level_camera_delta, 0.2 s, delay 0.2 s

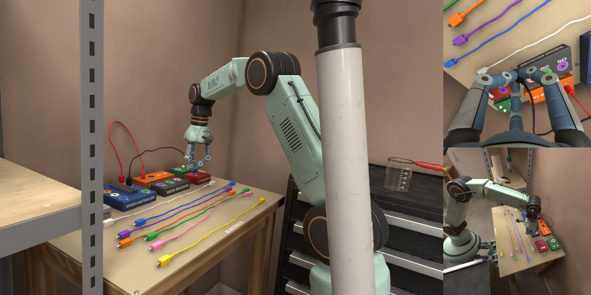R -76 268 1009, -5 100 0, -100 -5 1, 6, tips 0 -8 143, 12 4 146, -13 3 145. Base. Camera 356, 1 19 98, 100 -8 0

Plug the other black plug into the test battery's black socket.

R424499536496482550494t500508495i481493489m519493489 B500500500
